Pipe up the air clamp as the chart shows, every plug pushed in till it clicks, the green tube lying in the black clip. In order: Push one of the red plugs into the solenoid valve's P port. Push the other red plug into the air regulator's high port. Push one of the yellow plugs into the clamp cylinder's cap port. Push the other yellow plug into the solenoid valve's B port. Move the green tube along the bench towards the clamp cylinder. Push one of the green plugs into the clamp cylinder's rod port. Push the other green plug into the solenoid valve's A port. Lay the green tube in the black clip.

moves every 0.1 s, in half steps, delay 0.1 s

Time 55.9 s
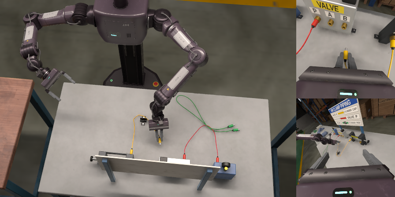C563 R389908462576539448435536433110e329899573 L512973418507575434400500490013e561884503

L497402514500512500500
L497402514500512500500
L497402514500512500500
L504404512500512500500
L512406508500512500500e517470525
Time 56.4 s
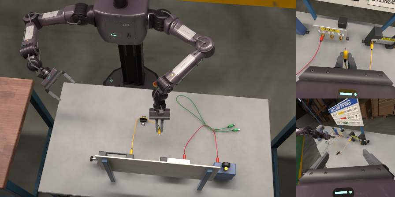C563 R389908462576539448435536433110e329900573 L511946422499575433400500502013e570874511

L534420497500510500500e521476531
L557442486500508500500
R502500504 L573470475
L581494469500502500500
L581510467
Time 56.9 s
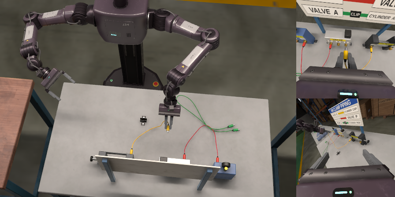C563 R389908463576539448435536433110e329899573 L524931418494575434400500510013e576870521

L577522471
L565542477
L547558482
L526570489
L508574494e491514484
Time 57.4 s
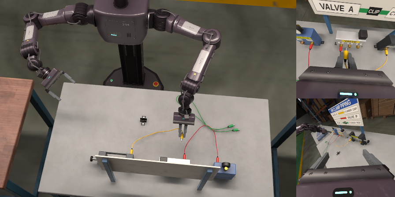C563 R389908463576539448435536433110e329899573 L542942411494575434400500510013e579875524

L492574498e485510475
L478570497
L462560498
L450548498
L444538496
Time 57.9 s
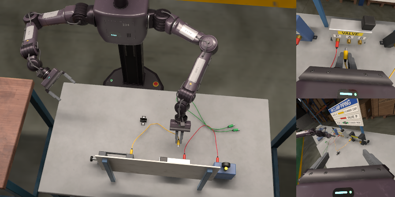C563 R389908463576539448435536433110e329900573 L536961409494575434400501510013e575879518

L444534494
L450534494
L458534492
L466530493
L476526495
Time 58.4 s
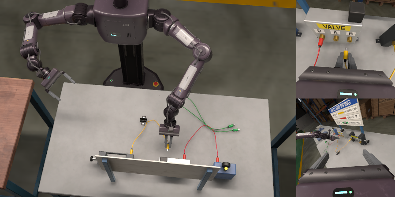C563 R389908463576539448435536433110e329900573 L522972407494575434400500510013e567883508

L486514497
hold
hold
hold
hold
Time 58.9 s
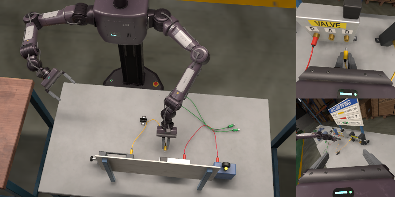C563 R389908463576539448435536433110e329900573 L520974406494575434400500510013e564885506

hold
L500496490
L499494478
L499496474
L497498474
L499498480500500502500
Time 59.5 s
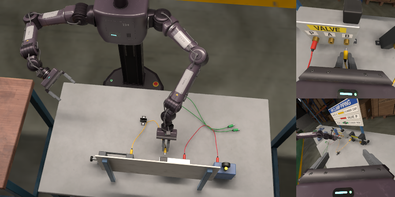C563 R389908463576539448435536433110e329900573 L519974402494575434400500510013e562885503

L499498484
L501498484
L499500480498500500500
L497500468494500500500
L498502458
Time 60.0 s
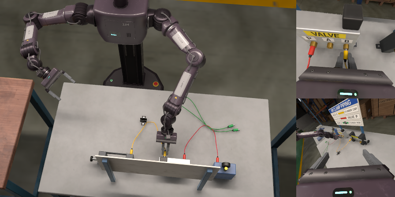C563 R389908463576539448435536433110e329900573 L519974397493575434401500510013e558887501

L498500458
L499502466494498502500
hold
hold
L501500478496500502500
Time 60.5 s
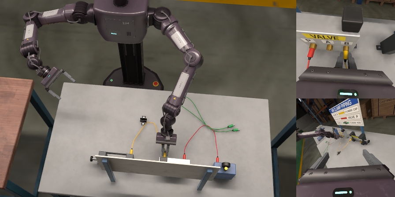C563 R389908464576539448436536433110e329899573 L519974396493575434401500510013e555888499

L500500490e502496500
L500500498e502492500
L500500504498500500521e500496500
L500500504500500500500e502502502
Le500504500
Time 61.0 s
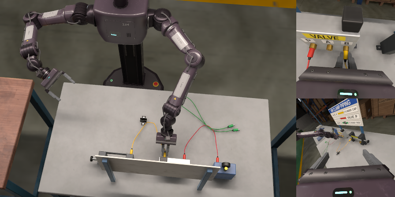C563 R389908462576539448435536433110e329899573 L519974396494575434400500510013e557886500

hold
hold
hold
L504494506
L503478516
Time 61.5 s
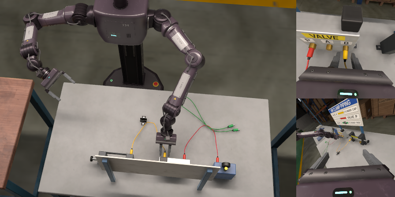C563 R389908462576539448435536433110e329900573 L519974396493575434401500510034e557886500

L505460532500498500492
L510450556502496500500
L515454579
L520474595504498500500
L524496601504496500500
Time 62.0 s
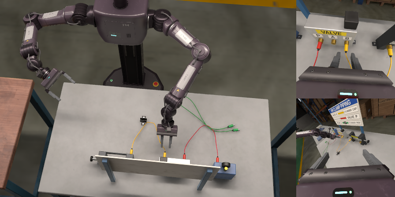C563 R389908463576539448436536433110e329900573 L521965408495576435400500508026e567881508

L524506601502496500500e548500560
L524510603504498500500e545500562
L524510603504498500500e541504568
L524510603504496500500
L524508603
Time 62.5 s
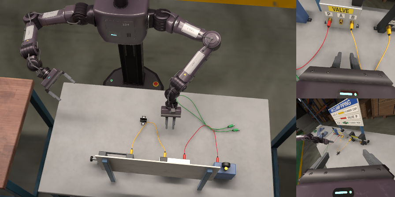C563 R389908463576539448435536433110e329899573 L527966436497578437400500505026e581881527

L524508603502496500500
L524510603504496500500
L522514601
L522520599502498500500
L522526599504496500500
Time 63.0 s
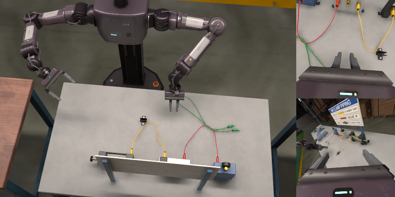C563 R389908463576539448435536433110e329899573 L534969467498579439400500502026e590884559

L520530595504496500500
L519530585502496500500
L515526565
L510518542e495478518
L505510520e500484498
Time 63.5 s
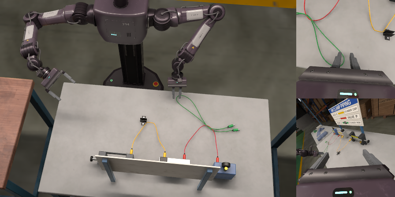C563 R389908463576539448435536433110e329899573 L538976488501581441400500499026e588882576

L502504506
hold
hold
hold
hold
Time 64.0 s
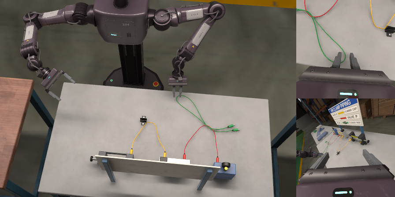C563 R389908463576539448435536433110e329899573 L539978490500581441400500499026e588879576

hold
L498500504
hold
hold
hold
L502518500
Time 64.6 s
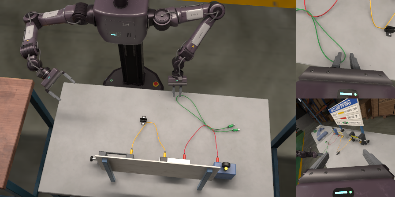C563 R389908463576539448435536433110e329899573 L539978490500581441400500499026e588879576

L502538496502500500500e506504446
L502542494e507502436
L500534496e504506452
L500518498
hold
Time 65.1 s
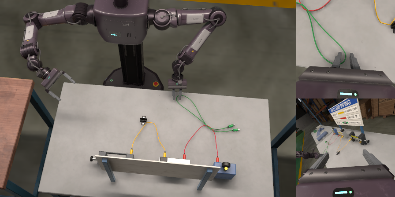C563 R389908462576539448435536433110e329899573 L539986489500581442400500499026e590880565

hold
L500500502500500500474
hold
hold
hold
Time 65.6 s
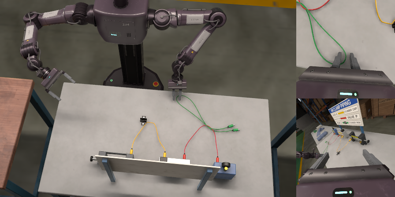C563 R389908463576539448435536433110e329899573 L539986489501581441400500499026e590881564

hold
hold
L500500502
hold
hold
L482488499
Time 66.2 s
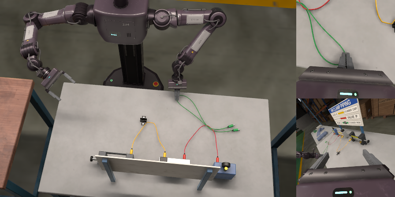C563 R389908463576539448435536433110e329899573 L539986489501581442400500499002e590881564

L462476496500502500500
L450470494498504500500
L444472494498504500500
L440476496500506500500
L438482497500506500500
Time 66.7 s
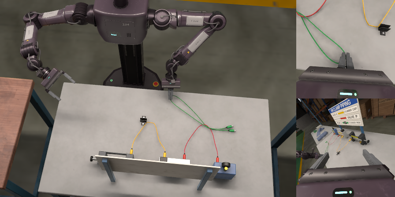C563 R389908463576539448435536433110e329899573 L527980487499581441400500502002e590882560

L436490501500506500500
L436494501500506500500
L436496503500504500500
L436498503500506500500
L436500505500506502500
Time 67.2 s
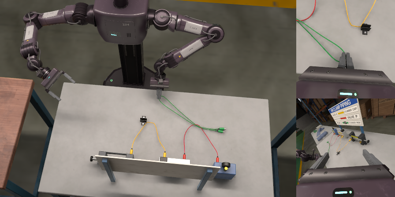C563 R389908463576539448435536433110e329899573 L509978487496581441400500507002e587889544

L438500505500506502500e463526418
L438502505500506500500e453532416
L438502503500506498500
L438502505502506500500
L440500504
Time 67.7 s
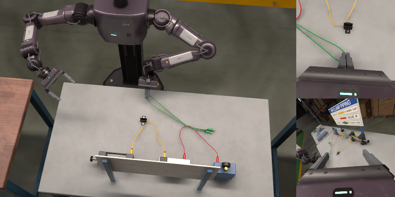C563 R389908463576539448435536433110e329899573 L491978487492581442401500514002e577898523

L450498504500504500500
L464500503
L482500503
hold
hold
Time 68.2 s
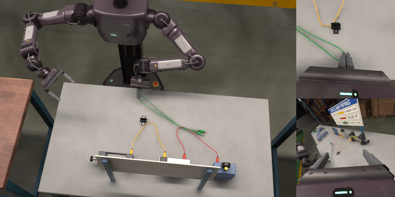C563 R389908463576539448435536433110e329899573 L480978488491581442401500516002e563914515

hold
hold
hold
hold
hold
hold
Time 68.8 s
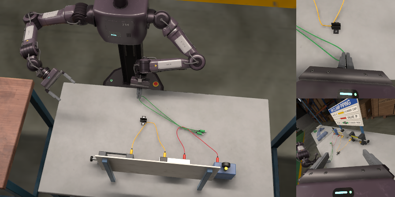C563 R389908463576539448435536433110e329899573 L481978488491581442401500516002e563914514

L508476496
L512454489e489484478
L513454487e484434445
L512462489e484414443
L512466490e491428464
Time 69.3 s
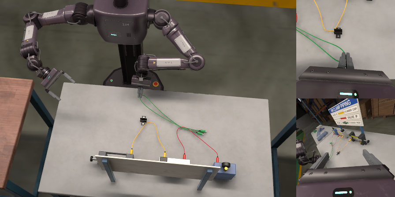C563 R389908463576539448435536433110e329899573 L483970485490581442401500516002e561908509

L512468492e497442482
L512468492e500448490
L515452487500498500500e508440492
L521430479e518422505
L527418473498498500500e527410523
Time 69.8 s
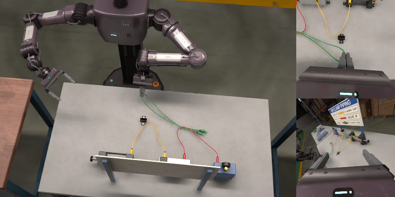C563 R389908463576539448435536433110e329899573 L487956481491581442401500515002e562886504

L533416471e537412536
L535416469498498500500e540428548
L539418468498496500500e542448554
L541420466498496500500e538452558
L544422464496496500500e536452562
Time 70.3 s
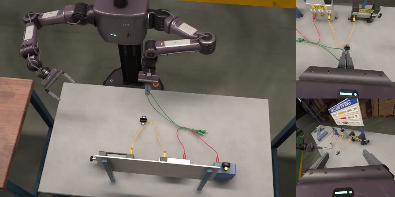C563 R389908463576539448436536433110e329900573 L495936473493580441401500513002e571870514

L546424464496496500500e532466559
L546424464496496502500e524480553
L546424464496496500500e520490541
L545424466496496500500e515494533
L541426470496496500500e509486528
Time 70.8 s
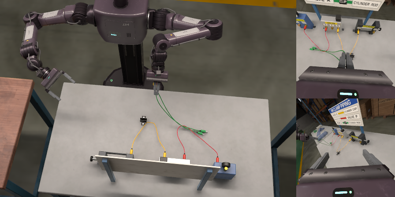C563 R389908463576539448435536433110e329899573 L507915462494578438400500509002e579862530

L535430475496496500500e505476526
L531436481e501478520
L529438485498498500500
L527440487498496500500
L525442487
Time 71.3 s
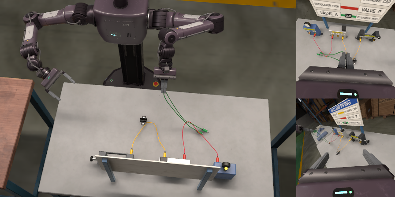C563 R389908463576539448435536433110e329900573 L516896456495577436400500507002e581858537

L522442489498498500500e494480506
L522438489496498500500e494472512
L522438491e491468514
L522440493498498500500e489466514
L520440491e486464511
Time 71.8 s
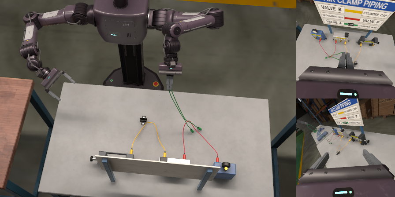C563 R389908463576539448435536433110e329899573 L523880452496576435400500505002e580852539

L520440491498498500500e484464511
L522438491498496500500e484466511
L522438491e482466509
L520444493498498500500e484468509
L516454495e486474507
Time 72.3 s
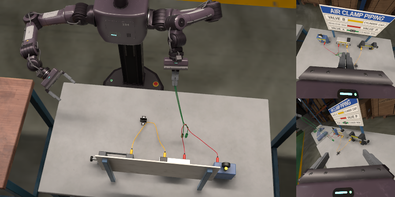C563 R389908463576539448435536433110e329900573 L528864449498575434400500503002e576843543

L510470498e490484504
L506488500
hold
hold
hold
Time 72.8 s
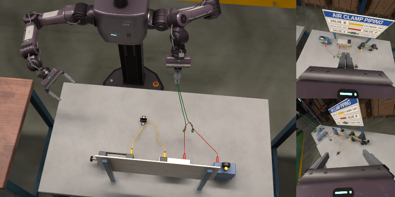C563 R389908463576539448435536433110e329899573 L530859448498574433400500502002e574839544

L500498504
hold
hold
hold
hold
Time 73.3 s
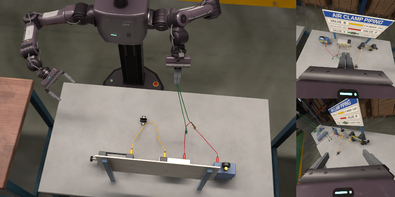C563 R389908463576539448435536433110e329899573 L530859448498574433400500502002e574839544

hold
hold
hold
hold
hold
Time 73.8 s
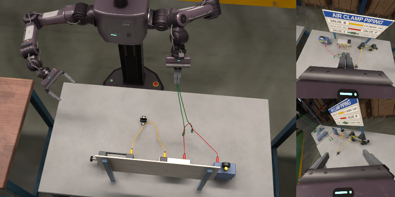C563 R389908463576539448435536433110e329899573 L530859448498574433400500502002e574839544

hold
hold
hold
hold
hold
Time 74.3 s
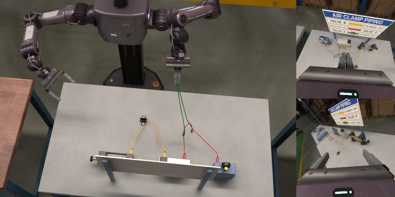C563 R389908463576539448435536433110e329899573 L530859448498574433400500502002e574839544

hold
hold
hold
hold
hold
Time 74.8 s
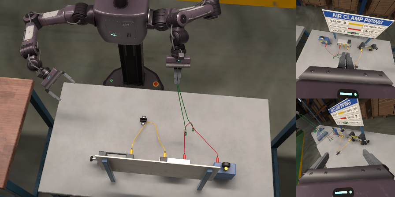C563 R389908463576539448435536433110e329899573 L530859448498574433400500502002e574839544

hold
hold
hold
hold
hold
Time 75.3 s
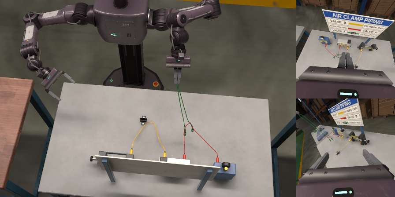C563 R389908463576539448435536433110e329899573 L530859448498574433400500502002e574839544

hold
hold
hold
hold
hold
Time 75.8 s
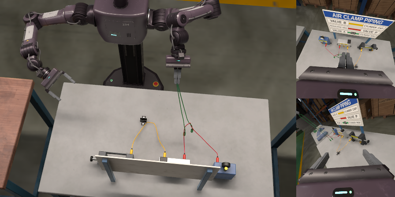C563 R389908463576539448435536433110e329899573 L530859448498574433400500502002e574839544

hold
hold
hold
hold
hold
